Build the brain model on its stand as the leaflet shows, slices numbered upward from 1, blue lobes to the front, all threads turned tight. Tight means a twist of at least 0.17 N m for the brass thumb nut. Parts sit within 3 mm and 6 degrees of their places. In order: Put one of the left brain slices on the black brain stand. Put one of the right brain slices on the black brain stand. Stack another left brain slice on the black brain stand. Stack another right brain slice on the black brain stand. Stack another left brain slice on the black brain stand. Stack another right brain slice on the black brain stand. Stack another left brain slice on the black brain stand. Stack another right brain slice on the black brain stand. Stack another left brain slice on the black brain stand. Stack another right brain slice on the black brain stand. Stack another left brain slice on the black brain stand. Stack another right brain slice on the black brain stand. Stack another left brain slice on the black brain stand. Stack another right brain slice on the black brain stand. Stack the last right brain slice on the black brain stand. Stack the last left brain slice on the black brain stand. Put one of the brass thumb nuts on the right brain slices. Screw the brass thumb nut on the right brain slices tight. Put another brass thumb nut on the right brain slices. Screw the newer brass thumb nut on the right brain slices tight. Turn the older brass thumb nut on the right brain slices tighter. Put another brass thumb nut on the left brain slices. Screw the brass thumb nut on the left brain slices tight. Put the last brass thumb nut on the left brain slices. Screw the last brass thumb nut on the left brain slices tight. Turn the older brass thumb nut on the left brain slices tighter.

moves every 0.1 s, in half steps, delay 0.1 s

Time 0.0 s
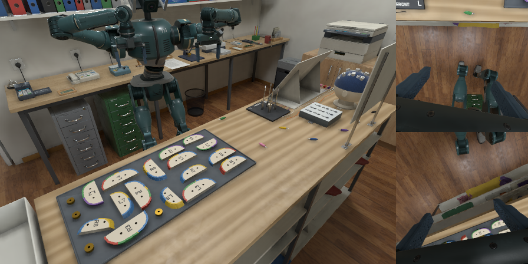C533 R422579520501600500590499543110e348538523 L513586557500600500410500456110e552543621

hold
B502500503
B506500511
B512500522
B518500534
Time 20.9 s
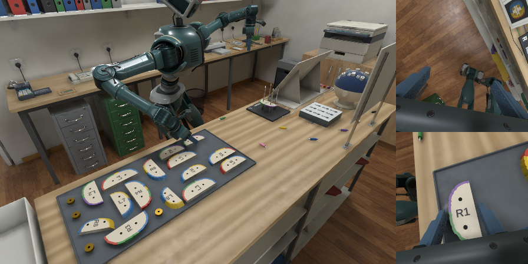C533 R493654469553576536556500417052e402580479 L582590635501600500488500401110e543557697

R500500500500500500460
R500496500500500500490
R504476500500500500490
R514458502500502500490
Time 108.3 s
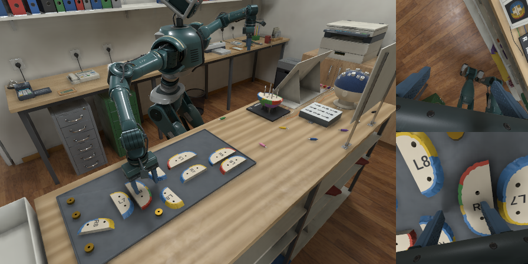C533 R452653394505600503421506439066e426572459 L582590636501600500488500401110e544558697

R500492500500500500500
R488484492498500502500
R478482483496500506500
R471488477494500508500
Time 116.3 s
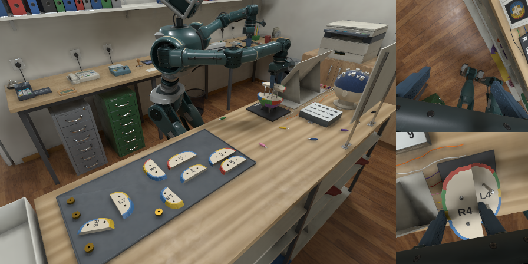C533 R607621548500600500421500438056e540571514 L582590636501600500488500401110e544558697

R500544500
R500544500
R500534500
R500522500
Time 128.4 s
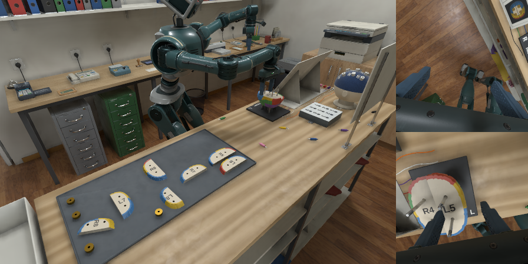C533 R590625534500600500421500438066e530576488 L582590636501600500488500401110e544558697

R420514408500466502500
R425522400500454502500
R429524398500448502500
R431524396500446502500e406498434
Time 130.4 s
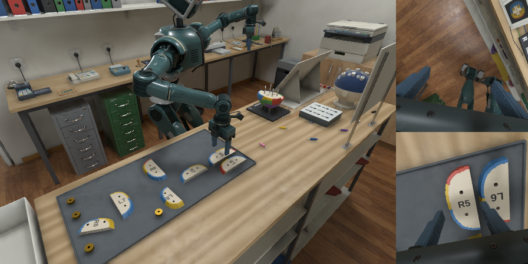C533 R523647440500600501562500421066e450576450 L582590636501600500488500401110e544558697

hold
hold
R488510518506500504500
R479520533510500508500
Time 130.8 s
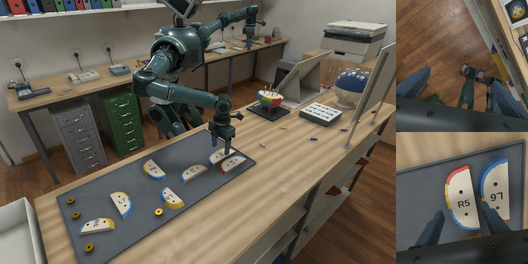C533 R523647440500600500562500421066e450576450 L582590636501600500488500401110e544558697

R481524527508500506500
R486522514504500504500
R494516508
R498508506
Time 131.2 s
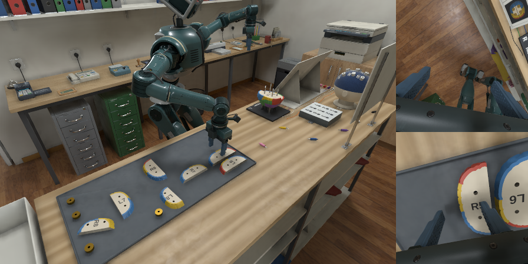C533 R519652446496600505562507422066e450576450 L582590636501600500488500401110e544558697

R496504508
R492500508
R498492500500500500500
R510484488498500498500
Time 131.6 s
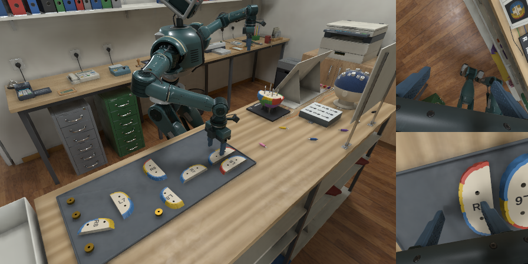C533 R518653447496600505562507422066e449576451 L582590636501600500488500401110e544558697

R519482477494500494500
R523488471492500492500
R515494480494500496500
R506498494
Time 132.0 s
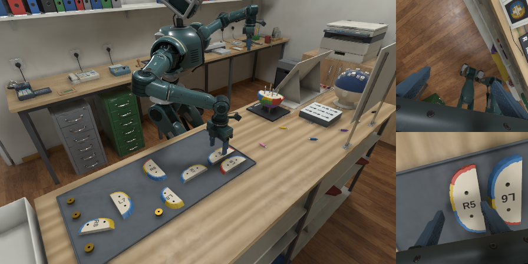C533 R521649443499600501562501421066e450576450 L582590636501600500488500401110e544558697

hold
hold
R500512500
R500524502
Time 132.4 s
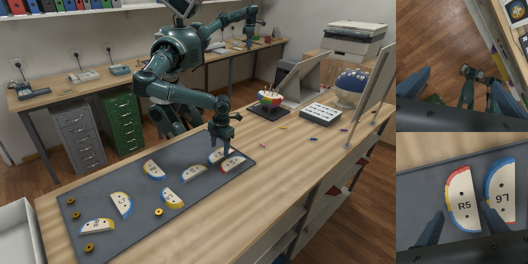C533 R522649442500600500562500421066e450576450 L582590636501600500488500401110e544558697

R500526502
R500522500
R500512500
hold
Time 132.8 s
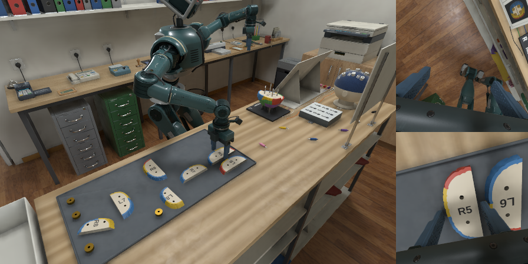C533 R522654442500600500562500421066e451577450 L582590636501600500488500401110e544558697

hold
R500500500500500498460
R500500500500500498460
R500500500500500500460
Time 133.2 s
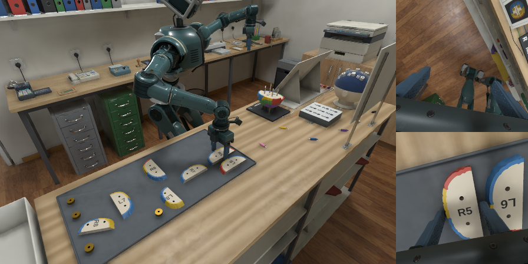C533 R522655442500600500562500421059e451577450 L582590636501600500488500401110e544558697

R500500500500500500460
R500496500500500500490
R502478502500502500490
R508458510500506500490
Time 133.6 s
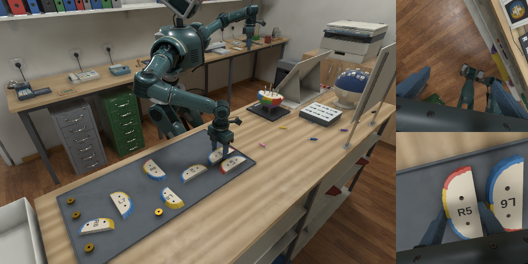C533 R522654442500600500562500421056e451577450 L582590635501600500488500401110e544558697

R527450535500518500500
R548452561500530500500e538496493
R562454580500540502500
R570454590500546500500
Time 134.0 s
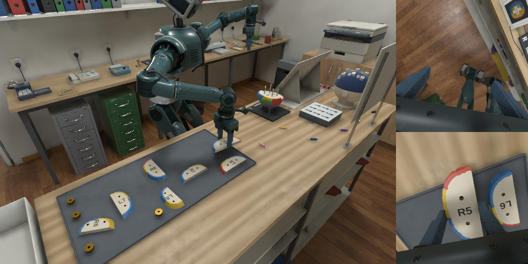C533 R530643452500600500547500412056e454576450 L582590635501600500488500401110e544558697

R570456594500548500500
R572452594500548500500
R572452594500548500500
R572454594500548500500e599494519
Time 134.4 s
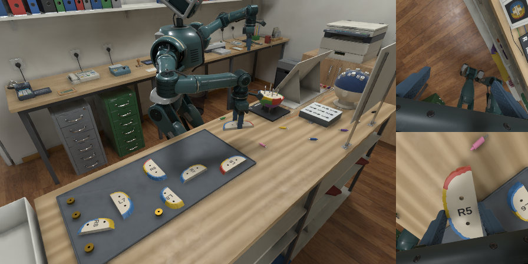C533 R546633473500600500513500401056e472577450 L582590636501600500488500401110e544558697

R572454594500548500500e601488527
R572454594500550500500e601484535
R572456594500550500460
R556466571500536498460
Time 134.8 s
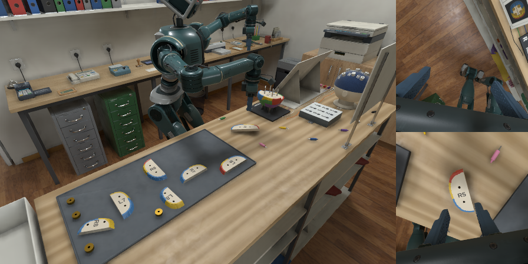C533 R562623494499600500475500403046e495575456 L582590636501600500488500401110e544558697

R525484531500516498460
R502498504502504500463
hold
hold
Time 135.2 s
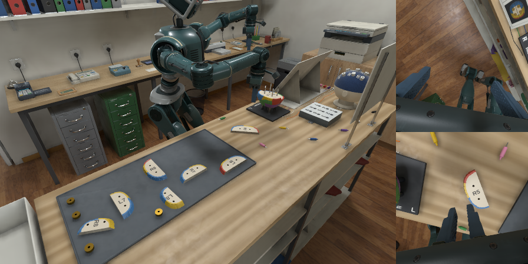C533 R567619500500600500464500407014e505573461 L582590635501600500488500401110e544558697

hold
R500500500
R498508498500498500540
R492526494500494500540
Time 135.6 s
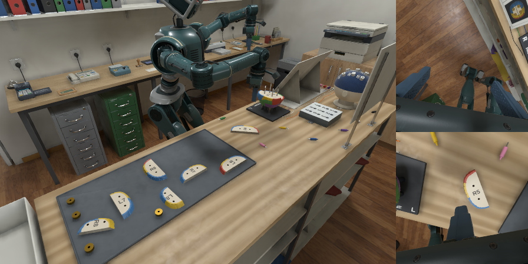C533 R567619500500600500464500407000e504573461 L582590636501600500488500401110e544558697

R484548486500490500540
R475570481500484500540
R473582479500482500540
R473584477500482500537
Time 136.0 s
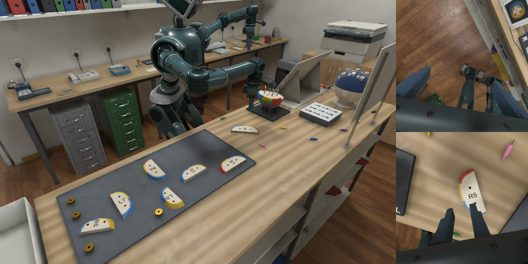C533 R563632497500600500473500404033e500578459 L582590636501600500488500401110e544558697

R475578481500484498500
R484560488500490498500
R492540494500494500500
R498518498
